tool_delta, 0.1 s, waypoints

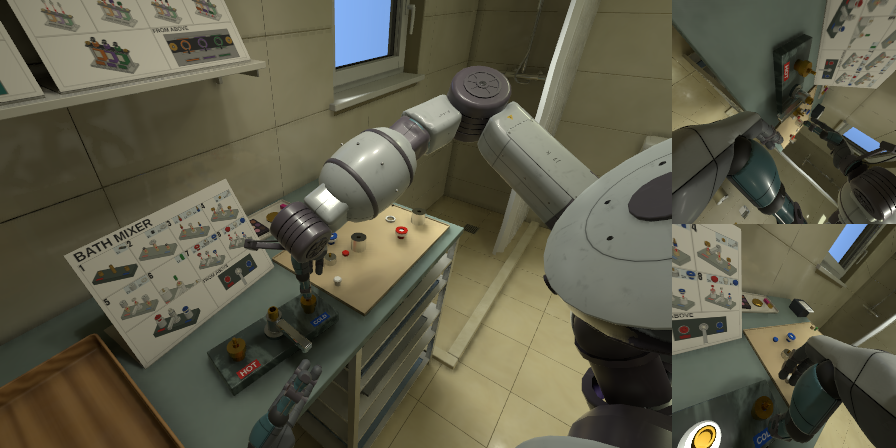R -69 570 610, 1 100 0, 14 0 99, 61, tips 21 16 153, 34 97 155, 9 97 154. L -60 532 334, 51 -52 68, 4 -78 -63, 119, tips 21 14 152, 30 -130 154, 6 -130 154. Base. Camera 1504, -1 56 83, 100 1 0

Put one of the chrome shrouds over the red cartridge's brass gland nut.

R488531504501500479501t500500500i500501500m500501500 L500500500499501501500t500500500 B500500500
